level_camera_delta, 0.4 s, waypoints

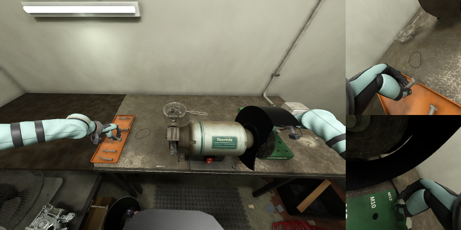R 471 474 385, 4 100 6, -49 -3 87, 12, tips 13 28 104, 18 51 105, 4 53 105. L -291 491 355, 5 100 -3, -41 -1 -91, 5, tips 12 -30 104, 18 -47 105, 4 -49 104. Base. Head 2 40. Camera 551, 0 68 73, 100 0 0

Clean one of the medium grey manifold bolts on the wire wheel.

R500499500500500500489t499509497i499496499m500495499 L533493478502547501495t502486495i499509496m500505498 B500500500
